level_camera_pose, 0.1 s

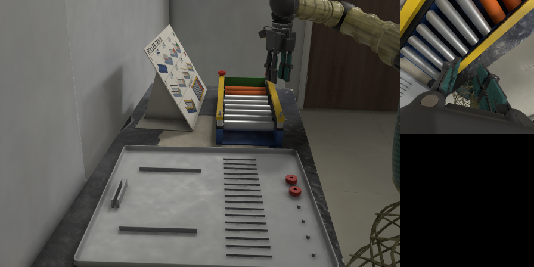R 256 409 1372, 0 100 1, 89 0 45, 38. Base. Camera 1335, 0 41 91, 100 -1 0
R564602593500600501589500545038 B500500500

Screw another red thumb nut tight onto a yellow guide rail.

R563602579500600501581500558038
